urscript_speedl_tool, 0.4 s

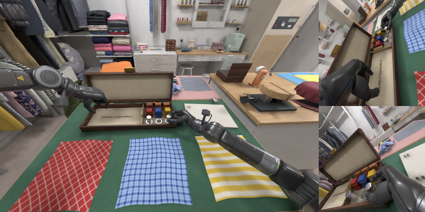R 62 419 408, -95 28 14, 15 2 99, 16, tips 15 25 124, 15 69 125, 6 43 73, -10 40 65, -22 39 59. L -283 342 385, -10 98 14, -79 1 -61, 26, tips 15 -19 124, 15 -75 125, 6 -43 74, -10 -40 66, -21 -39 59. Base. Head -3 30. Camera 1269, 1 64 77, 100 -1 0

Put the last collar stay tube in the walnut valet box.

speedl(in_tool([0.017, 0.004, -0.017, 0.00, 0.00, 0.00]), a=5) # right
rq_move(212) # right
set_thumb([0.000, 0.000, 0.000]) # right
set_index([0.000, 0.000, 0.000]) # right
set_middle([0.000, 0.000, 0.000]) # right
set_ring([0.000, 0.000, 0.000]) # right
set_little([0.000, 0.000, 0.000]) # right
speedl(in_tool([0.000, 0.000, 0.000, 0.00, 0.00, 0.00]), a=5) # left
rq_move(187) # left
set_thumb([0.000, 0.000, 0.000]) # left
set_index([0.000, 0.000, 0.000]) # left
set_middle([0.000, 0.000, 0.000]) # left
set_ring([0.000, 0.000, 0.000]) # left
set_little([0.000, 0.000, 0.000]) # left
set_base([0.000, 0.000, 0.000])
set_head([0.00, 0.00])
